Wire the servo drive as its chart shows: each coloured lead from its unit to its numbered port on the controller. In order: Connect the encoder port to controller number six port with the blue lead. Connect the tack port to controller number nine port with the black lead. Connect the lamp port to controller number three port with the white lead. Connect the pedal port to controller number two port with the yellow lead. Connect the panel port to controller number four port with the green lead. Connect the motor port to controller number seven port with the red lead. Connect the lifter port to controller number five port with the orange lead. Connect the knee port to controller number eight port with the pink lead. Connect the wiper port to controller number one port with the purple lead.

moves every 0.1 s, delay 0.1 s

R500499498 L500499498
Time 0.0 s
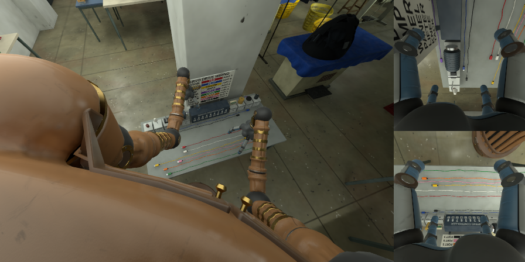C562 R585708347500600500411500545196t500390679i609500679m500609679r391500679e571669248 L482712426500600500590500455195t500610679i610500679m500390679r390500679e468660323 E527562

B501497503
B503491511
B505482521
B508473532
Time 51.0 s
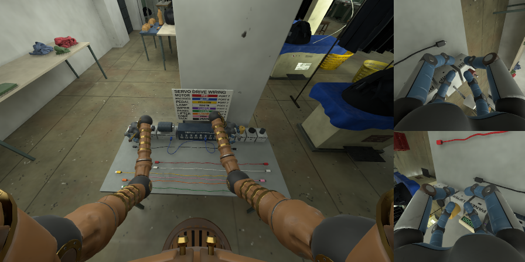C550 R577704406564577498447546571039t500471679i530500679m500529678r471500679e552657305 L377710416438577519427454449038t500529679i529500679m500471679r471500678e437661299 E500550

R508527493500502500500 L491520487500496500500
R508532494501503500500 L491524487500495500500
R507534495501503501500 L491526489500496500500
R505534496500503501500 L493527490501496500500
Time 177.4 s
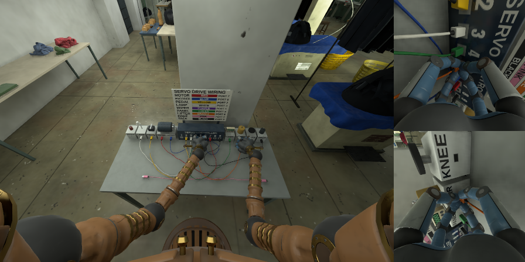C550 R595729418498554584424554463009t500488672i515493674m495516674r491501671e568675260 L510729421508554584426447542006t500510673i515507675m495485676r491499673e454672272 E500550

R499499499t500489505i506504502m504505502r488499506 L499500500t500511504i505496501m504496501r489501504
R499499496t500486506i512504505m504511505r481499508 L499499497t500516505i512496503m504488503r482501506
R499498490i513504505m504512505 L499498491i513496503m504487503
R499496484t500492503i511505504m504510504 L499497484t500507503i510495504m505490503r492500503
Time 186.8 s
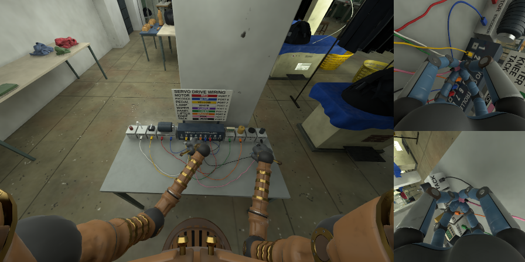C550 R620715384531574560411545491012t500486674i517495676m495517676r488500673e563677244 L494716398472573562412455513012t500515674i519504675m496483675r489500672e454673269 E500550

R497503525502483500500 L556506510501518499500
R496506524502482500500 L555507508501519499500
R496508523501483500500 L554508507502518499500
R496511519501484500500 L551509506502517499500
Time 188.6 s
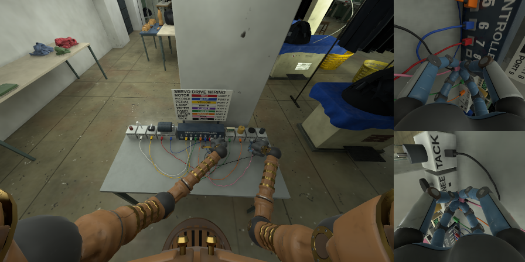C550 R615724404498571570426546451012t500486674i517495676m495517676r488500673e571675260 L543724406506571570429454553012t500515674i519504675m496483675r489500672e465667283 E500550

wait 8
R500500501 L498500501
R503505508499499500500 L494505508500500501500
R506509516 L491510516
R505509518 L494510519
R501507516 L498507516
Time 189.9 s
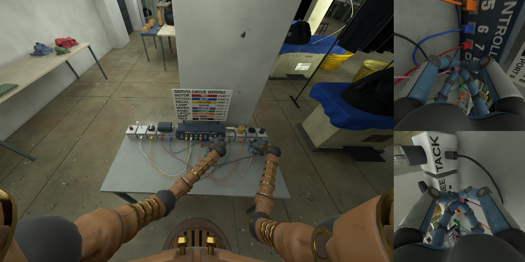C550 R617726408497572570426546450012t500486674i517495676m495517676r488500673e573674265 L541726411506571570429453553012t500515674i519504675m496483675r489500672e465666286 E500550

R499503512 L499502511t500499500i491496496m504508496r502500499
R499499508 L499500507
R499498504 L499499505
R499498503 L499499503t500499500m504509496r503500499
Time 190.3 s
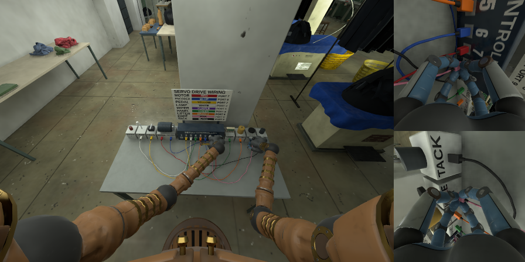C550 R618729413497572570426546450012t500486674i517495676m495517676r488500673e575673270 L541728416506571570429453553011t500514674i518504676m496483675r489500672e467663290 E500550

R499499503e506499504 L499499503
R499499503 L499499503
R500498502 L499499503t500499500i491496496
R499498502 L499499503m504510495
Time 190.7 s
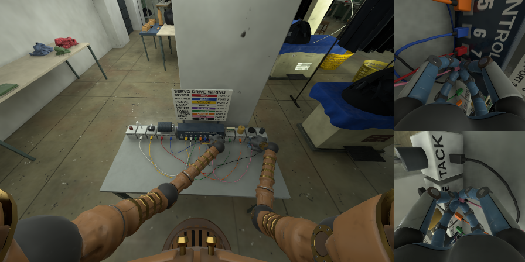C550 R618729415498572570426546450012t500486674i517495676m495517676r488500673e576673271 L541728418506571570430453553011t500514674i518504676m496483676r489500673e467663292 E500550

Lt500498499r503500499
R499499501 L498499502i490496495
hold
hold
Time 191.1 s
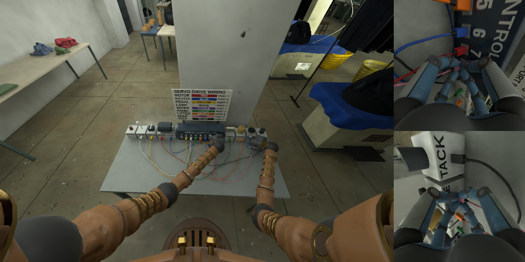C550 R618728416497572570426546450012t500486674i517495676m495517676r488500673e577672272 L541728419506571570429453553010t500513674i518504676m496483676r489499673e468662292 E500550

Lr504501499
hold
Lm504511495
Lr504501498
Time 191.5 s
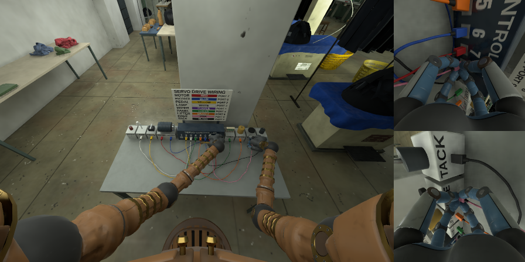C550 R618728416497572570426546450012t500486674i517495676m495517676r488500673e577672272 L541728419506571570429453553011t500513674i518504676m496483676r490499673e467662292 E500550

R499499501502500500500t500503498i488505493m505488493r504500497 L499500501502500500500t500496498i486496493m504515492r507501496
R498500502507501501500t500508495i481505488m505481488r511500493 L499501502507500498500t500491495i479496488m504522487r514501491
R498501501512501502500t500508495i480505487m505480487r512500492 L499501502511499497500t500491495i478495487m504523486r515501490
R499500501511501501500r511500493 L498501503510499498500t500491495i478495487r515501490
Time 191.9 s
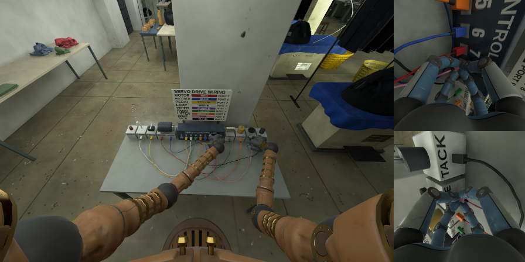C550 R618728417497569573426547453010t500488673i516495675m495517675r490500671e576673270 L541728419507568573429452551008t500512674i517505676m496484676r490499673e467663291 E500550

R499500503508501501500 L499501504508499499500r515501490
R499500505506501501500e504499498 L499500506507499499500m504522486
R499500505505501500500e509499497 L499500507506500498500r515501490
R499500506505500500500e510499498 L499500508505500499500
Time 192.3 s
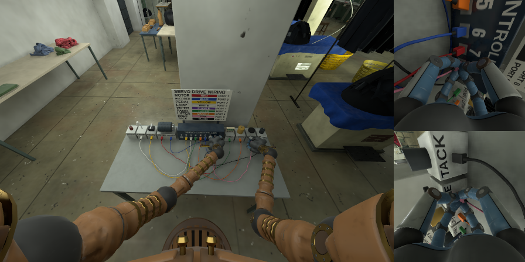C550 R618729418497559581424551460008t500489672i515494675m495516675r491501671e576674268 L541729420507559581427448544006t500510673i516506675m496485676r491499673e467664289 E500550

R499500507e510499501 L499500508504500499500t500492495
R499499508503500500500e511498502 L499500509503500499500
R499499507503500500500e512498501 L499500509503500500500
Re510498503 L499500510502500500500
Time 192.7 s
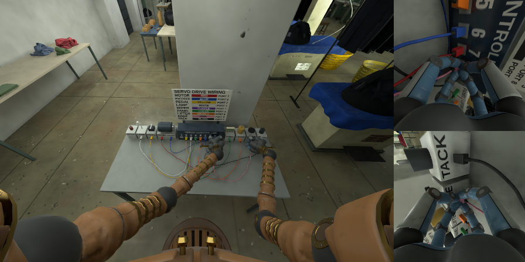C550 R618729419497555583424553462008t500489672i515494675m495516675r491501671e579674266 L541729421507555583427447542006t500510673i516507675m496485676r491499673e467664289 E500550

R499499507499500500500i481506489 L499499510499500499500
R499499507498500500500
hold
R499499506 L499499509501500500500
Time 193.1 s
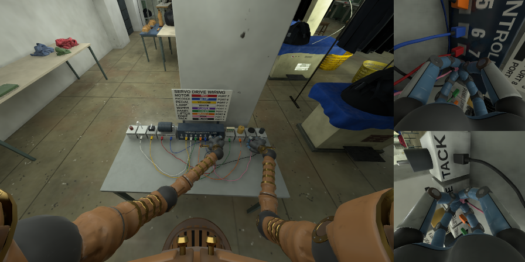C550 R618729420497556583424552462008t500489672i515494674m496516674r491501671e581673267 L541729422507556582427447543006t500510673i516507675m497485676r491498672e467664290 E500550

hold
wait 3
Rm504481489
R499499506
R499499501 L498499503
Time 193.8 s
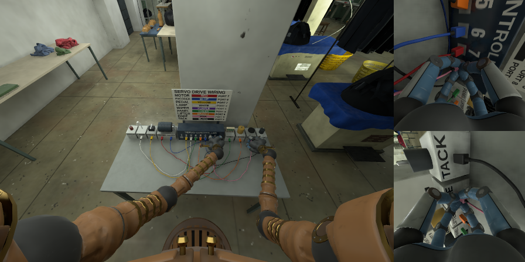C550 R618729420497557582424552462008t500489672i515494674m496516675r491501671e581673267 L541729422507557582427447543006t500510673i516507675m497485676r491498672e467664290 E500550

R498499497 L498499498
R498498497 L498499497
R498498498
hold
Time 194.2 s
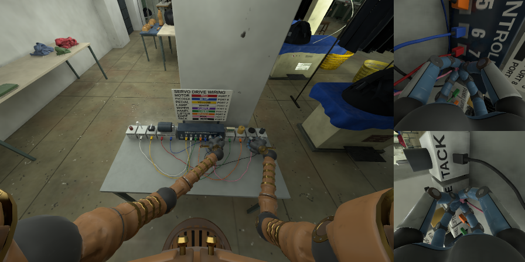C550 R618729418497556583424552462007t500489673i515494675m495516675r491501671e580674264 L541729420507556582427447543006t500510673i516507675m496485676r491499673e466665287 E500550

hold
hold
hold
hold
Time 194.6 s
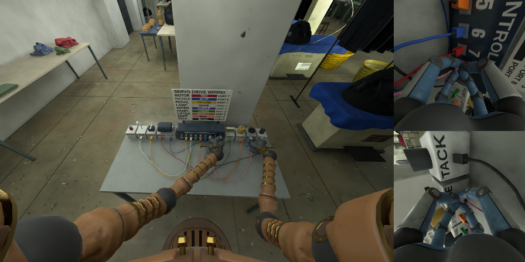C550 R618729417497556583424553462007t500489673i515493675m495515675r491501671e579674263 L541729419507556583427447542006t500510673i515507675m496485676r491499673e466665287 E500550

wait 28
R499498500i482504489m504482489r509499494 L499499500i480496488m504522487
R499498502t500500499i489504494m504489494r503499499 L499499501t500498499i487496493m504514492r507501496
R499498500t500490504i503504500m504503500r490499505 L498499500t500510503i502496500m504498499r492501503
R499498496t500485506i511504504m504511504r483499508 L498499497t500516505i511496503m504489502r483501506
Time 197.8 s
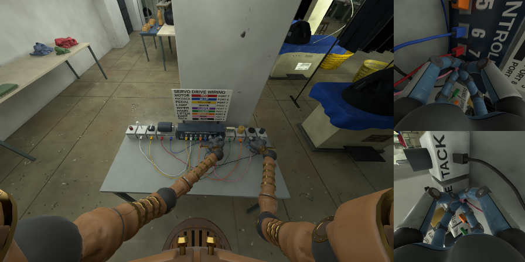C550 R618729418497556583424552462008t500488673i515493675m495516675r491501671e580674264 L541729420507556583427447542006t500511674i516507675m496485676r491499673e466665287 E500550

R499498491i512504504m504512504r483500507 L499498491t500515505i512496504m504488503r483501506
R498497485i511505504m505511504 L499498484t500506503i510495504m505490503r490500504
R499492483t500496501i508505502m502506501r494500501 L499494481t500505501i513493503m504488503r493500501
R500488482i503503500 L499489481i511494502m503489502
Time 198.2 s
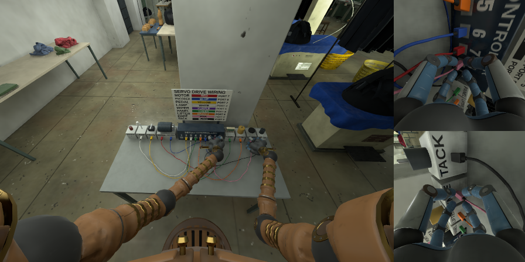C550 R617728414497556583424553462034t500474679i527497679m499527679r474500678e577674261 L541728416507556583427447542031t500526679i524503678m499476678r475500679e465666284 E500550

R500487482t500498500 L499487482i509496501
R498487483t500497500i501500499m499502500r497500500 L495486483t500502500i503500500m500497500r497500500
R500482486498500500500t500492500i507500500m499507500r492500500 L479478486498500500500t500507500i503502499m498497499r492500500
R502477490495500500500t500487500i513500500m500513500r487500500 L462470491495499501500t500512500i507503499m498493499r487500500
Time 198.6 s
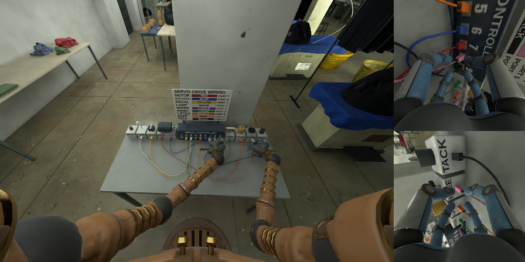C550 R617723407497556583424553462040t500471679i530500679m500530679r471500679e571676256 L540723409508556583427447542044t500529679i535497680m502466680r471500679e461670277 E500550

R503473495494500499500t500484500i517500500m500517500r483500500 L452467498495499501500t500516500i512502499m499487499r483500500
R504471500494500499500t500483500i518500500m500518500r481500500 L449468504495500501500t500517500i516501500m500483500r482500501
R505471504494500500500t500482500i518500500m500518500r481500500e521497512 L446470508494500501500t500518500i518500500m500482500r481500500
R506471506494500500500t500482500i519500500m500519500r481500500 L446470510494499501500t500518500i519500500m500482500r481500500
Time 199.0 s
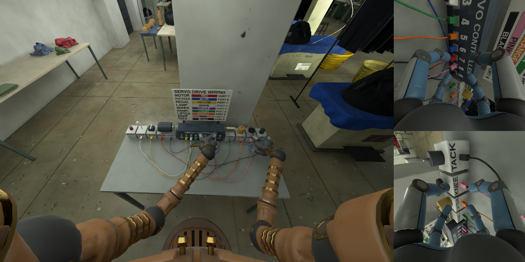C550 R619713404498562578424550458074t500453679i546500679m500546679r454500678e573676257 L521710407507562578427449546072t500546679i545500679m500454679r455500679e454673269 E500550

R507472507493500499500t500485500i516500500m500516500r484500500 L446471512494499501500t500516500i517500500m500484500r483500500
R504472509494499499500 L446471513494499501500m500489500
R505472509494500500500 L444472513494499501500
R505472510494500500500 L444473513494499501500
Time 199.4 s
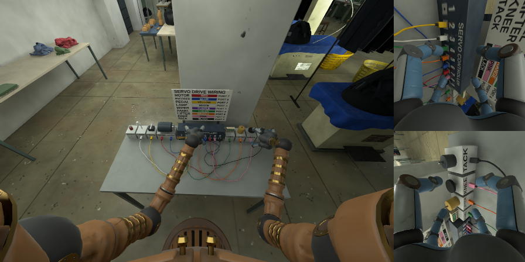C550 R622701408499569572425547454113t500434679i566500679m500566679r434500679e582673263 L498698412506569572428453550112t500567679i566500679m500435679r434500679e450673269 E500550

R506473511494500499500 L445474514494500501500
R506474512494500499500 L445474516494500501500
R506474513494499500500 L445475516494499501500
R506475514494500500500 L445476517494499501500
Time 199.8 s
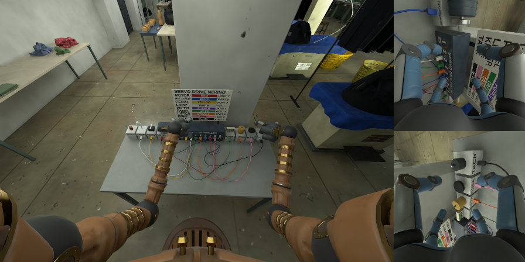C550 R625690413500576565425543450115t500433679i567500679m500567679r433500679e594669272 L474687418505575566428457555115t500568679i568500679m500433679r432500679e446671277 E500550

R506475515494500500500 L444477517494500501500
R506476516494500499500 L444478517494500501500
R506476516494500499500 L445480518494499501500e488482537
R506478517494500500500 L445481519494499501500
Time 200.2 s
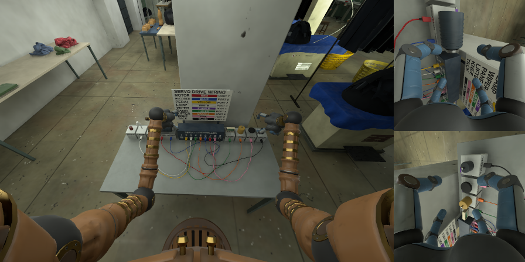C550 R628679419500581558425538446115t500433679i567500679m500567679r433500679e604661284 L449677425503581559429461558115t500568679i568500679m500433679r432500679e440666290 E500550

R506479519494500500500 L446481520494500501500
R507481520494500499500 L445483521494500501500
R506482522495500499500 L444485522494499501500
R506484522495500499500 L444487522494499501500
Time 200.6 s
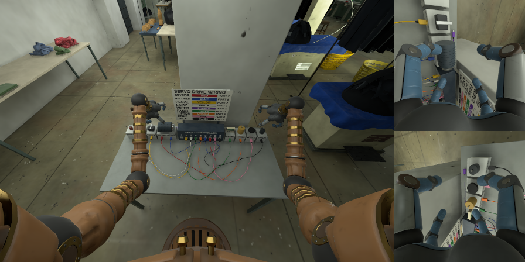C550 R631672427501586551425534443115t500433679i567500679m500567679r433500679e613649297 L428670433502586552429465561115t500568679i568500679m500433679r432500679e432657306 E500550

R506487523494500499500 L445489524495499501500
R506490524494500499500 L447491525495499501500
R506494524495500500500 L451494525495500501500
R505497521496500500500 L458497522496500501500
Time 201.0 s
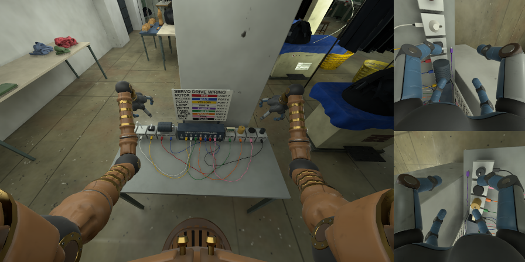C550 R635666438502591541425529440115t500433679i567500679m500567679r433500679e617635311 L401665445501591542429471564115t500568679i568500679m500433679r432500679e421642320 E500550

R503498514498500499500 L469500516498499501500
R501498507499500499500 L481500510499499501500
R501498502 L492499503
hold
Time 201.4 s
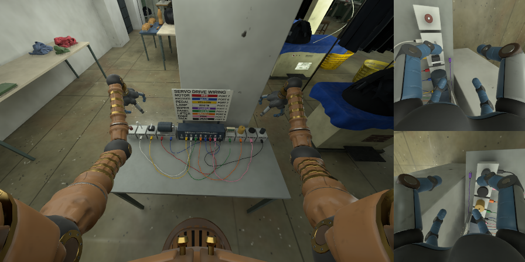C550 R637666445502593537425526438115t500433679i567500679m500567679r433500679e618626319 L387665452501593537429474565115t500568679i568500679m500433679r432500679e414629329 E500550

hold
hold
E500497
E500480
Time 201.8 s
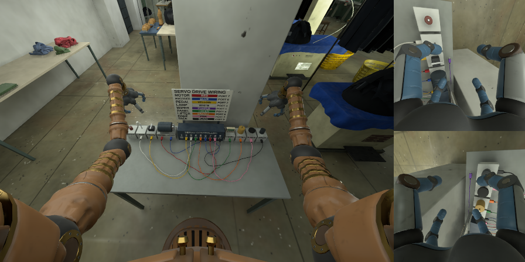C550 R637666446502593537425526439115t500432679i567500679m500567679r433500679e618626319 L386665453500593537429474565115t500568679i568500679m500433679r432500679e414629329 E500550

E500450
E500416
E500391
E500382
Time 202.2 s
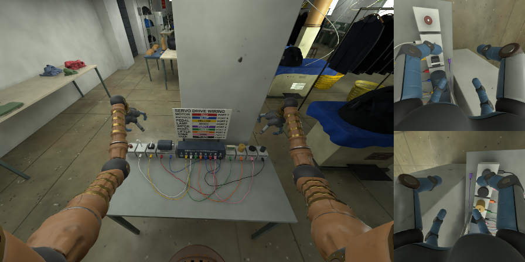C540 R637669444502593537426526438115t500433679i567500679m500567679r433500679e618629317 L386669450500593537429473565115t500568679i568500679m500433679r432500679e414632327 E500540

E500391
E500417
E500452
hold
